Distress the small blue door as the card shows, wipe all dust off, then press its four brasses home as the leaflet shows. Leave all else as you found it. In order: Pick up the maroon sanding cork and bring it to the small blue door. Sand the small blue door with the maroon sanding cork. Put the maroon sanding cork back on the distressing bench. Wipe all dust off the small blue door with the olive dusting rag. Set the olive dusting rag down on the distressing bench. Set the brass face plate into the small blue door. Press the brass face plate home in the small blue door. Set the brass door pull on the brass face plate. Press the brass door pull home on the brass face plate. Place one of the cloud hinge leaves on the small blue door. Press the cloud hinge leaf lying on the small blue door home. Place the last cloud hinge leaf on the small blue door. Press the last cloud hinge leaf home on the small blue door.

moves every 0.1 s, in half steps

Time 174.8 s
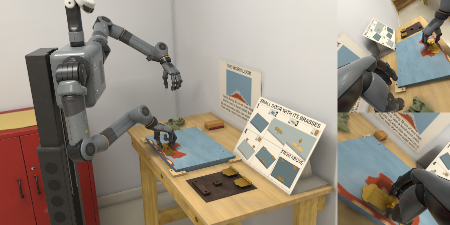C519 R486689670507600502592493538029t517524623i526570624m506570624r487542558e407654587 L493641756494600494433500574041t517482623i526425625m506425625r485425621e404557784

R500496500r500498507
R502482501i500501500r500499506
R504466501t500499500r500500504
R511466504r500500503
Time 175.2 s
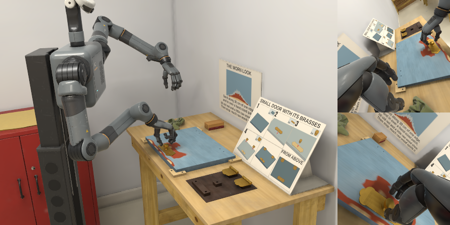C519 R486685670507600502592493538031t517523623i526571624m506570624r487540565e407654588 L493641756494600494433500574041t517482623i526425625m506425625r485425621e404557784

R519478507m500501501
R524488509
R524496509
R513500505
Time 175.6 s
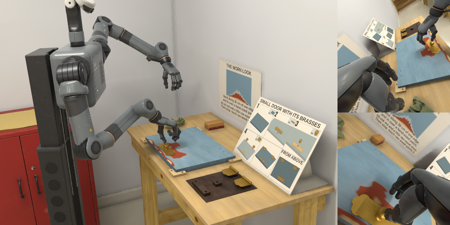C519 R491682672507600502592493538032t517523623i526571624m506571625r487540566e412654591 L493642756493600494433500574041t517482623i526425625m506425625r485425621e404557784

hold
R500498500
hold
R500502500
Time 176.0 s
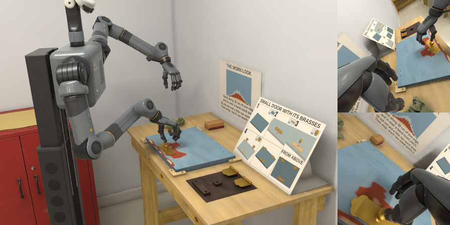C519 R491682672507600502592493538032t517523623i526571624m506571625r487540566e412654591 L493641756494600494433500574041t517482623i526425625m506425625r485425621e404557784

R502510501
R504520501
R502524501
R499530497
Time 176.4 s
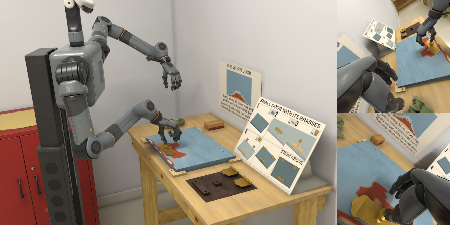C519 R491684672507600502592492538033t516522623i526571624m506571625r487540566e412654591 L493641756494600495433500574041t517482623i526425625m506425625r485425621e404557784

R501530496t500500501
R503530497t501500501
Rt502500502
hold
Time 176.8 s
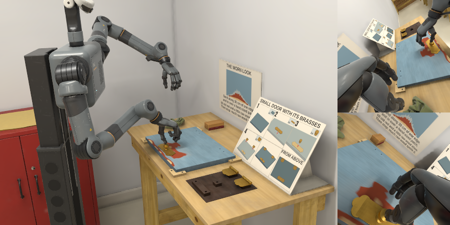C519 R491684673507600502592493539033t515522623i526571624m506571625r487540566e412654592 L493641756494600495433500574041t517482623i526425625m506425625r485425621e404557784

R501526496t503496502i500504501m500504500
R501508496t503493501i501506501m500506500
R501484496t503491500
R503458499t502489500
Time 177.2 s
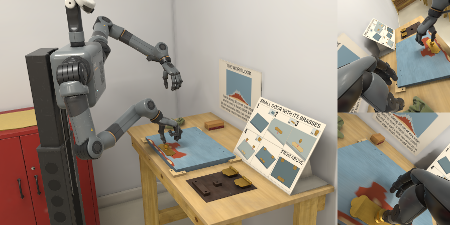C519 R492681672506600502592494538045t518516624i526577625m506577625r487540566e413654592 L494642756493600494433500574041t517482623i526425625m506425625r485425621e404557784

R500444500t499497500e513498499
R498464499t499501500
R498486499
hold
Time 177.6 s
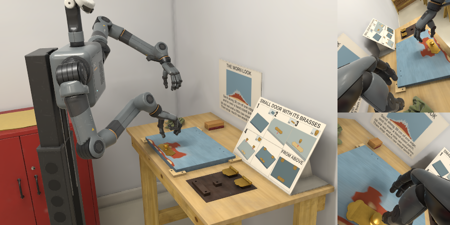C519 R491675672507600502592493538046t517515624i526577625m506577625r487540566e415654592 L493641756494600494433500574041t517482623i526425625m506425625r485425621e404557784

hold
hold
B500500491
B500500476
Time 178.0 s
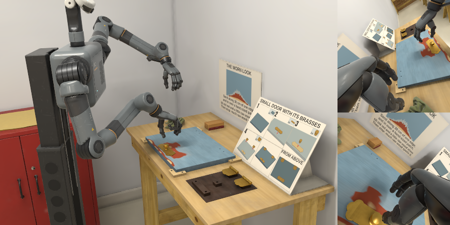C519 R491675671507600502593493537046t517515624i526577625m506577625r487540566e414654592 L494641755494600494434500575041t517482623i526425625m506425625r485425621e404557784

R501500496 L501500498 B500500457
R502502494 L504500495 B500500444
B500500434
B500500431
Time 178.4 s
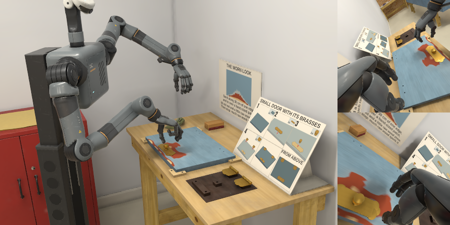C519 R492675652507600501598493521046t517515624i526577625m506577625r487540566e403654588 L509642735493600496447500585041t517482623i526425625m506425625r485425621e423557780

L499498497 B500500432
B500500438
B500500449
L499502502 B501500463
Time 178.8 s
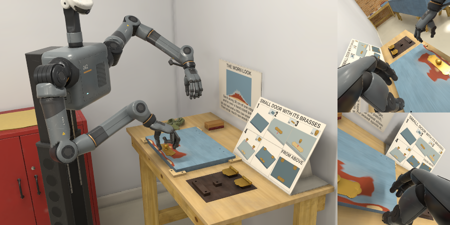C519 R488675634507600499600493504046t517515624i526577625m506577625r487540566e389654586 L520641712492600497463500593041t517482623i526425625m506425625r485425621e444557771

L499502504 B501500480
B504500494
R500498504 L498500506 B514500501
R501500503 B524500501
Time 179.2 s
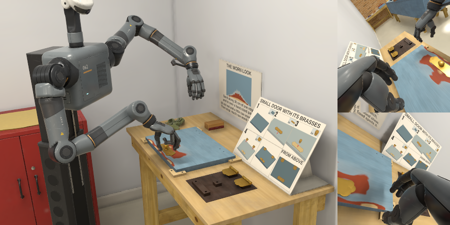C519 R490674631508600499600492502046t517515624i526577625m506577625r487540566e389654585 L523641709493600497464500593041t517482623i526425625m506425625r485425621e450557768

B525500499
B514500498
B504500502
R487492506499500497500 B499500512
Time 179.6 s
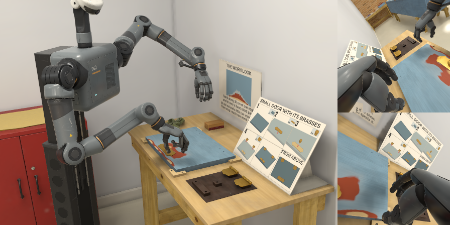C519 R498676627506600500600494502046t517515624i526577625m506577625r487540566e395654582 L531643705491600498465499594041t517482623i526425625m506425625r485425621e456557765

B499500526
L496498505 B499500539
B500500547
B501500554
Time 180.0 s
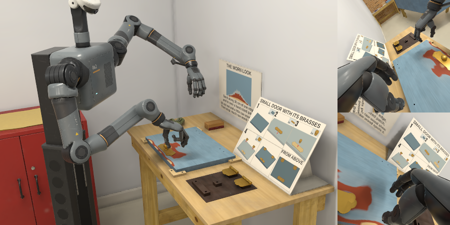C519 R499675641508600500599492513046t517515624i526577625m506577625r487540566e402654583 L523642722492600496454500589041t517482623i526425625m506425625r485425621e445557771

R502502501 L500500500 B501500561
R495498502 B500500567
L492498504 B499500572
B499500577
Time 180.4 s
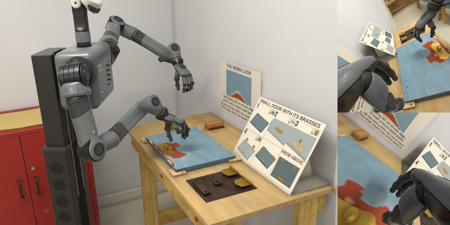C519 R500675660508600501595492530046t517515624i526577625m506577625r487540566e417654586 L509641744493600495439500579041t517482623i526425625m506425625r485425621e422557779

L500500500500498500500 B500500581
B500500583
R502500501 B500500583
B500500581
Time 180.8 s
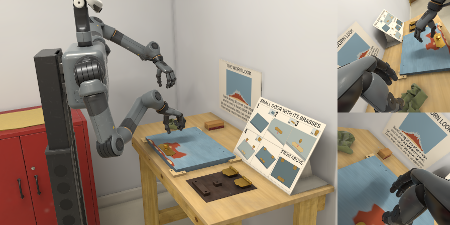C519 R496675689507600503583492555046t517515624i526577625m506577625r487540566e433654594 L482642772495600493420500560041t517482623i526425625m506425625r485425621e392557782

B500500578
B500500574
B500500568
B500500563
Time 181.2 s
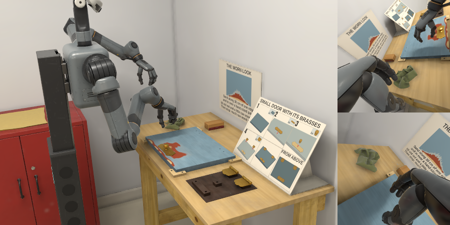C519 R487675710506600505570492571046t517515624i526577625m506577625r487540566e446654605 L455641788496600492409500541041t517482623i526425625m506425625r485425621e365557779

B499500555
R499500497 B499500545
L503498499 B500500536
B500500527
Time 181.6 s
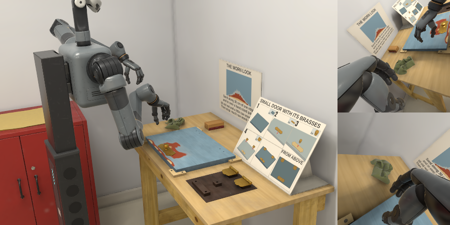C519 R479675722506600505560492580046t517515624i526577625m506577625r487540566e453654613 L438641795498600492404500529041t517482623i526425625m506425625r485425621e348557774

B500500516
R503500497 L504502500500502500500
L503500499
R503500499 L501500498
